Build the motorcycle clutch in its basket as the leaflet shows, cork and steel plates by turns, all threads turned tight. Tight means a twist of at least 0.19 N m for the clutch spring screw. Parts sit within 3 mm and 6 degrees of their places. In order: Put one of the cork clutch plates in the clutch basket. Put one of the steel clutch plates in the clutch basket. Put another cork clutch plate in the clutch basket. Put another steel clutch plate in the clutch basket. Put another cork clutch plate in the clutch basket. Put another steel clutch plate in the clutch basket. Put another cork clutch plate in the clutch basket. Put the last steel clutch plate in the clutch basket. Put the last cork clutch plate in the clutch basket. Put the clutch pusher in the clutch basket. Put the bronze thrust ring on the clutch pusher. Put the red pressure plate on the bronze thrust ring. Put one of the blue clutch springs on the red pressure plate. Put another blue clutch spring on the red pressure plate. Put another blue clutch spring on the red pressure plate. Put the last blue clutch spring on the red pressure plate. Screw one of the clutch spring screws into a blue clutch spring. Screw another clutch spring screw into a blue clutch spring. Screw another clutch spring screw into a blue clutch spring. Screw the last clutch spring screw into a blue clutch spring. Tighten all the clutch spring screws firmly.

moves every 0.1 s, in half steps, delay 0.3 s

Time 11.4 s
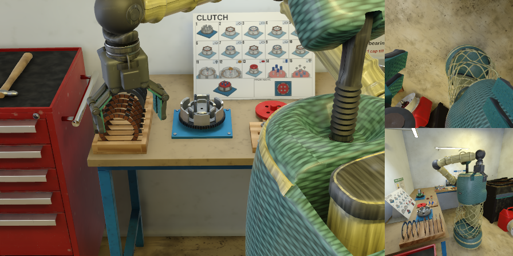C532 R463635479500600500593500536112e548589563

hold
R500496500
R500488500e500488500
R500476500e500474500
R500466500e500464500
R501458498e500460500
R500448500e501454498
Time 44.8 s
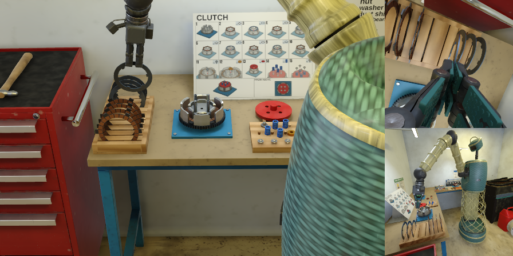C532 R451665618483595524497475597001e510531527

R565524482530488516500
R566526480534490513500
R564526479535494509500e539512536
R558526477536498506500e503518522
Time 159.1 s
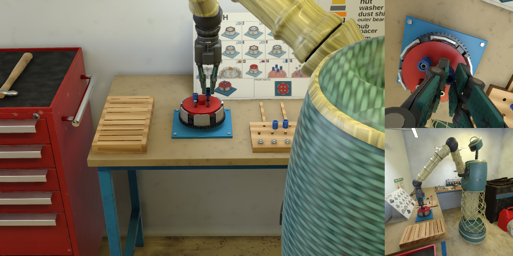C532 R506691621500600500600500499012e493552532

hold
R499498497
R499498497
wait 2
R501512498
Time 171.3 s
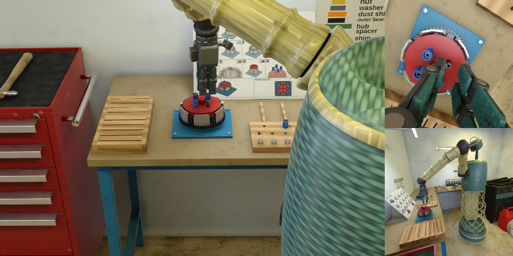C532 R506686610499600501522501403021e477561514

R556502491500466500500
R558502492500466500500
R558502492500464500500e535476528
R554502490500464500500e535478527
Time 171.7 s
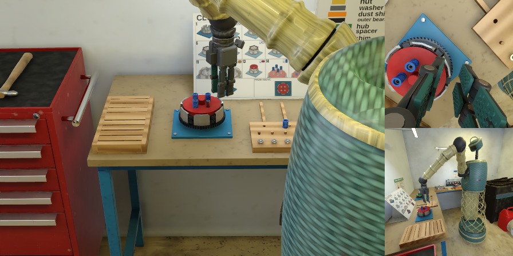C532 R518687608500600501549501413025e484554519

R554504490501464498500e540476530
R556504491501464498500e544474532
R556506491500464500500
R556506491500466500500
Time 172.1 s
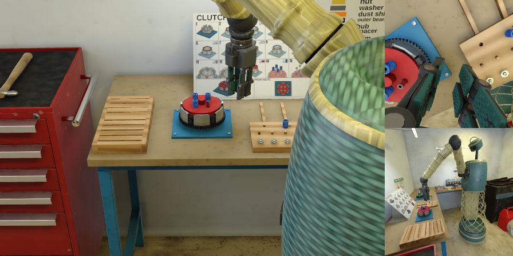C532 R530687606499600500570501429025e493548526

R554506490501466498500
R554506490501464498500
R554506490500464500500e557480532
R556508491500466500500
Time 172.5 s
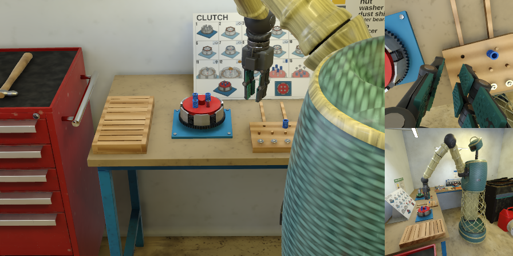C532 R543689605499600500587501451025e504541534

R556512491501466498500
R552518490501466498500
R543540491500472500500
R532560494500478500500
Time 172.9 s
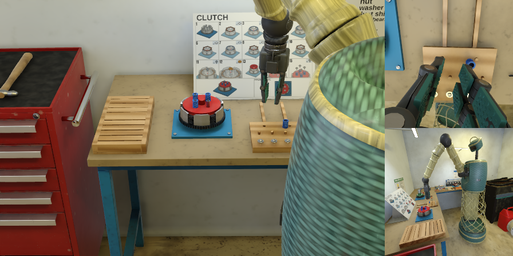C532 R553690603499600500596501473025e517536541

R518560497500488500500
R506544500e516526533
R499520497e499516515
Re499504504
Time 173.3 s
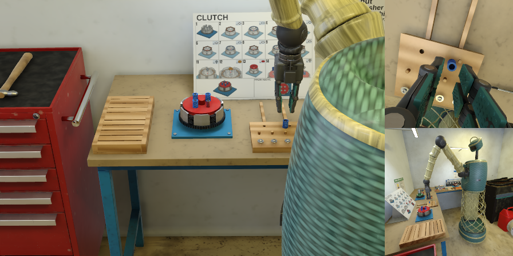C532 R564699601499600500600501498025e533536552

R499496496
hold
R500502500
R499518502
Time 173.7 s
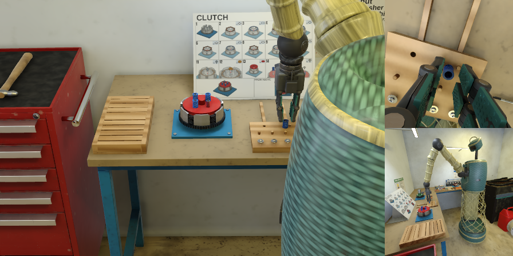C532 R565706602500600500600500500025e535540556

R498528499
R499520497
hold
hold
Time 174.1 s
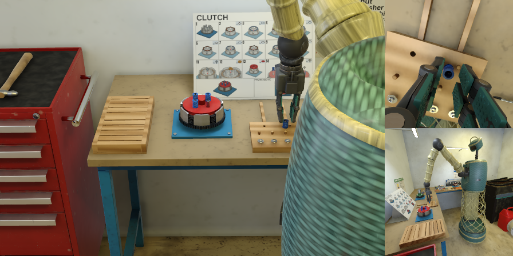C532 R565707602500600500600500499025e536541557

R499496497500500500475
hold
R500500500
hold
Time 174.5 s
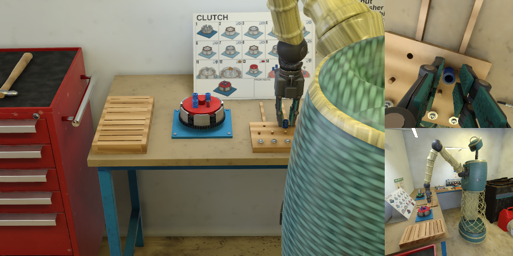C532 R565710601500600500600500499025e537542559

R501496498
R501474498
R498446499
R483426501
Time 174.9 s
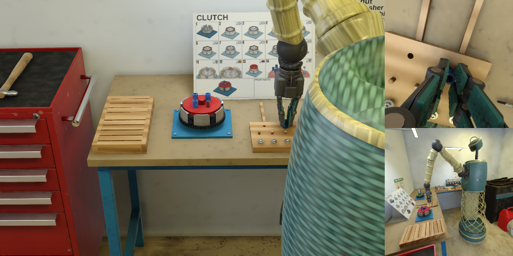C532 R565710601500600500600500499012e536543559

R466416501
R446416505e426474425
R434424510e422484425
R417446515e427496436
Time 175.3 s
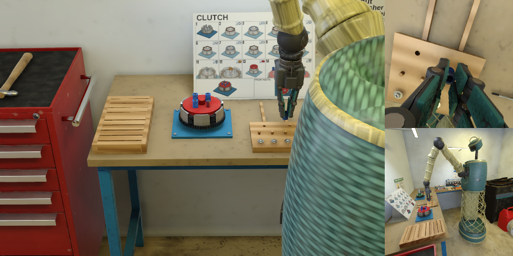C532 R564700602499600500600501499012e532536552

R406468517e431508448
R399486517e434520457
R396496516e441524463
R394498515e445528469
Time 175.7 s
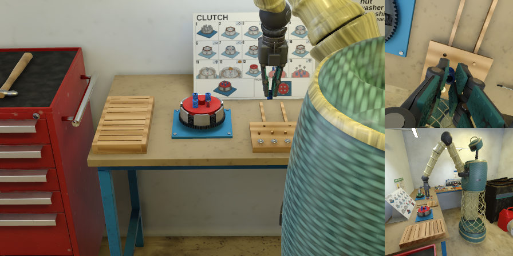C532 R549683604500600500600500499012e516532536

R398498517e449528470
R405500515e456528475
R413502513e463526479
R435512510e473524491
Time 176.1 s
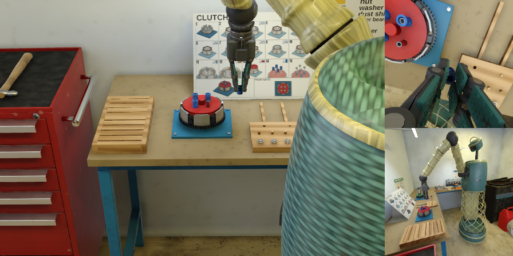C532 R526682608500600500600500499012e502538527

R460522506e482522503
R482532503
R496534501502500501500
R502522501
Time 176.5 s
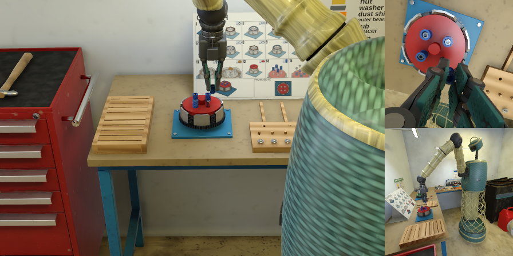C532 R508683611500600500600500499012e492545522

hold
hold
hold
R501498498
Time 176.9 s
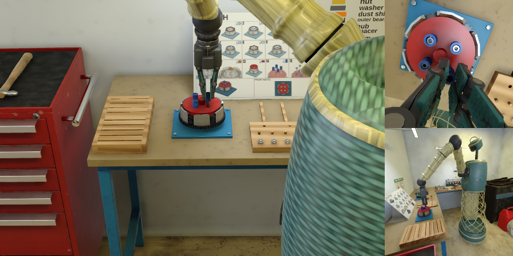C532 R505690611500600501600500499012e491548525

hold
hold
R499498497498500499500
hold
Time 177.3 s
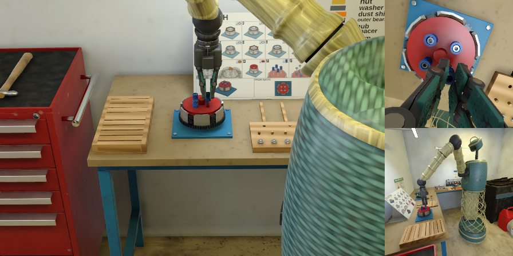C532 R505689611500600501600500499012e491548525

R499502497
R501504498
R501504498
R501504498
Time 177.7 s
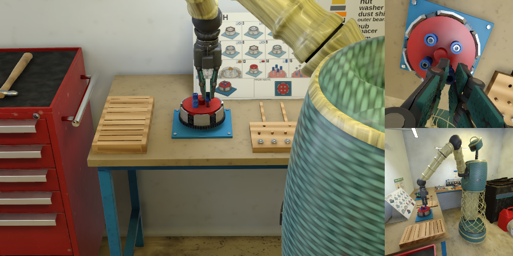C532 R505689611500600500600500499012e491548525

R501504498
hold
R500500500
hold
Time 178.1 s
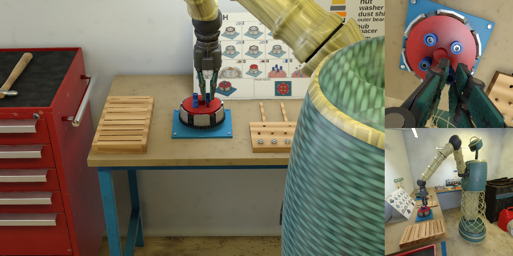C532 R505690611500600500600500499012e491549525

hold
R501506498
R501514498
R500518500
R500516500
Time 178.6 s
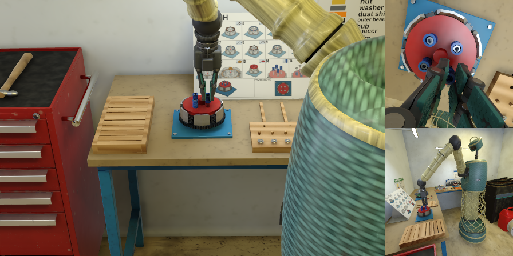C532 R505691611500600500600500499012e491549525

R501508498
hold
hold
hold
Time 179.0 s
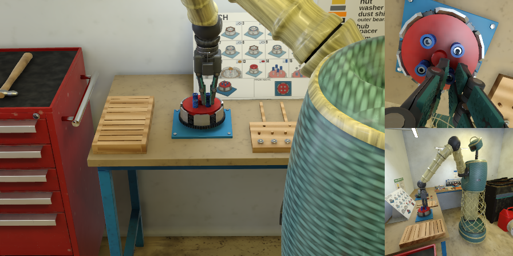C532 R505695611500600500600500499012e491551527

R500500500500500500510
R500500500500500500508
hold
hold
